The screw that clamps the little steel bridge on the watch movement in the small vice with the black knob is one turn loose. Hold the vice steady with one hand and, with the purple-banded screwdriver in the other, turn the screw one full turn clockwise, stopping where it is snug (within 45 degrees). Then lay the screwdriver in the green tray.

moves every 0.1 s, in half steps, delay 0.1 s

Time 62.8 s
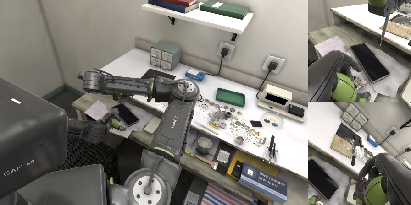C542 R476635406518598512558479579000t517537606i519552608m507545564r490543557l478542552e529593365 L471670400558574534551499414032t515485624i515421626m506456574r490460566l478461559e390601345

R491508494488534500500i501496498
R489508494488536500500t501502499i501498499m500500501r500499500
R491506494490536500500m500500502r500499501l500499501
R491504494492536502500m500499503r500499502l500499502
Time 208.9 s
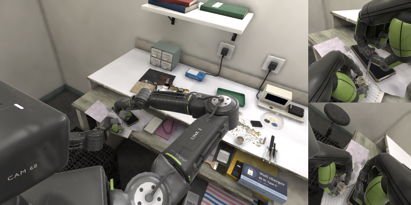C542 R473663405494599509422489562000t518537606i519552607m507545563r489543556l478542551e555592348 L470677402556572541549510414013t515474624i516435626m506456571r490459563l478461558e383631340

R499500496502510500500t502505498i500497499
R499500496500510500500
R500500498500512500500
R498500498500510498500
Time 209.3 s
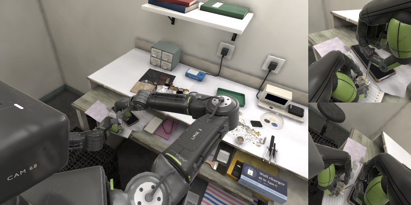C542 R473663405494599510427489568000t518537606i519552608m507545563r489543556l478542551e556593348 L470677402556572541549510414013t515474624i516435626m506456571r490459563l478461558e383631340

R498498498500510498500
hold
R499500496
hold
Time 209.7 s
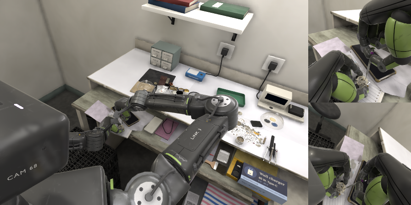C542 R473663405496599510431490572000t518537606i519552608m507545563r489543556l478542551e555593348 L470677402556572541549510414013t515474624i516435626m506456571r490459563l478461558e383631340

hold
R500500498500502500500
R500500498500506500500
R500500498500510500500
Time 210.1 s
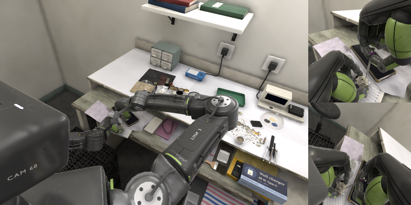C542 R473663405496599510432490573000t518538606i519552608m507545563r489543556l478542551e555593348 L470677402556572541549510414013t515474624i516435626m506456571r490459563l478461558e383631340

R500500498500512500500
R497500496500512500500
R497500496502512500500
R499500496502512500500
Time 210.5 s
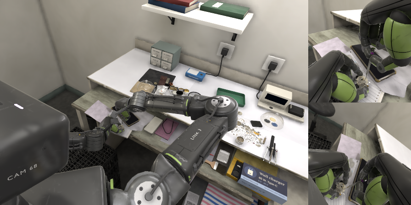C542 R473663404496599510438490578000t518538606i519552608m507545563r489543556l478542551e555594349 L470677402556572541549510414013t515474624i516435626m506456571r490459563l478461558e383631340

R500498498500512500500
R500498498500514500500
R498500498500514500500
R499500496500512498500
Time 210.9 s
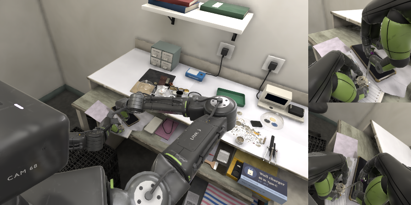C542 R473663404497599511446489584000t518538606i519553608m507545563r489543556l478542551e555595349 L470677402556572541549510414013t515474624i516435626m506456571r490459563l478461558e383631340

R500498498500512498500
R500498498502512500500
R500500498502512500500
R499500496500512500500
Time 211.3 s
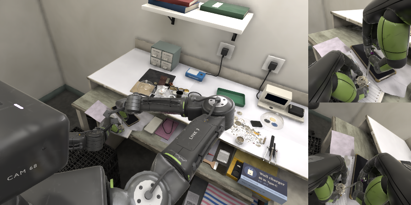C542 R473663404498599511453490588000t518538606i519553608m507545563r489543556l478542551e554595350 L470677402556572541549510414013t515474624i516435626m506456571r490459563l478461558e383631340

R499500496500514500500
R500500498500514500500
R500498498500512500500
R498498498500512498500
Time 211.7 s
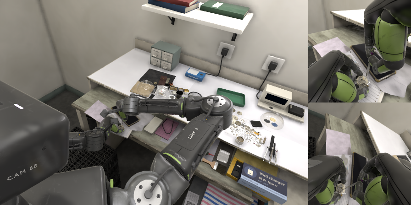C542 R473663404499599511463489592000t518538606i519553608m507545563r489543556l478542551e552596351 L470677402556572541549510414013t515474624i516435626m506456571r490459563l478461558e383631340

R497500496500512498500
R499500496500512500500
R500498498500512500500
R500498498500512500500
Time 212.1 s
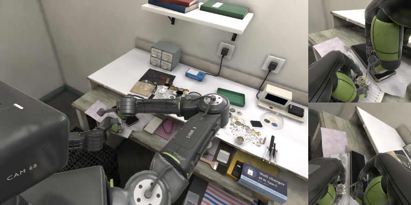C542 R473663404500599511471490595000t518538606i519553608m507545563r489543556l478542551e551596353 L470677402556572541549510414013t515474624i516435626m506456571r490459563l478461558e383631340

R497500496500512500500
R499500496502512500500
R500498498502512500500
R500498498500512500500
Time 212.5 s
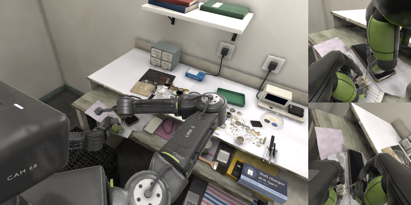C542 R473663404501599511480489597000t518538606i519553608m507545563r489543556l478542551e549596354 L470677402556572541549510414013t515474624i516435626m506456571r490459563l478461558e383631340

R498500498500512500500
R500500498500514498500e487492509
R500498498500514498500
R499498496500512500500
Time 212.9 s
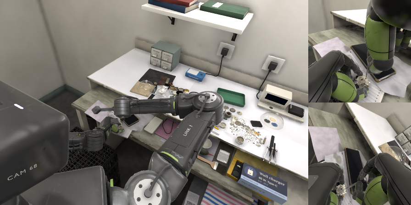C542 R473663404502599511488490599000t518538606i519553608m507545563r489543556l478542551e547595356 L470677402556572541549510414013t515474624i516435626m506456571r490459563l478461558e383631340

R499498496500512500500
R500500498500512500500
R498500498500512500500
R497498496500512500500t500504498i501495498
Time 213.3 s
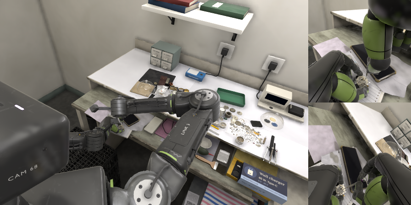C542 R473663404503599510497490599000t518538606i519553608m507545563r489543556l478542551e545595357 L470677402556572541549510414013t515474624i516435626m506456571r490459563l478461558e383631340

R499498496500512498500
R500498498500512498500
R498500498502512500500
R498500498502512500500
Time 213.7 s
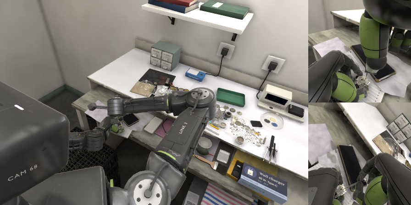C542 R473663404504599510507490599000t518537606i519552608m507545563r489543556l478542551e542595359 L470677402556572541549510414013t515474624i516435626m506456571r490459563l478461558e383631340

R499498496500512500500
R500498498500508500500
hold
hold
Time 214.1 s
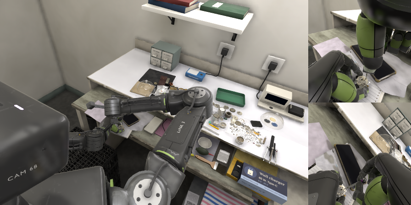C542 R473663404505599510514490598000t518537606i519552608m507545563r489543556l478542551e540596360 L470677402556572541549510414013t515474624i516435626m506456571r490459563l478461558e383631340

hold
R497496496
R497492496 Lt500498500l500500499
R500490498 Lt500499500i500501500
